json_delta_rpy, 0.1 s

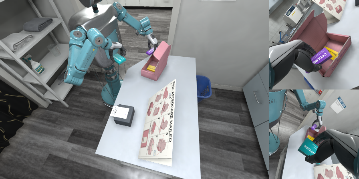R 373 -233 309, 0 -1 -100, 32 95 0, 53, tips 15 10 124, 21 78 125, 4 79 125. L 472 109 158, 0 0 -100, -94 33 0, 35, tips 15 -19 124, 22 -68 126, 4 -70 125. Base. Camera 812 -730 833, -34 49 -81, 88 48 -8

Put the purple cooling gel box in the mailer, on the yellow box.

{"right": {"grip": 0.40}, "left": {"position": {"x": 7.0, "y": -16.3, "z": -12.5}, "rotation": {"roll": 0.1, "pitch": 0.3, "yaw": 2.3}, "grip": 0.21}}
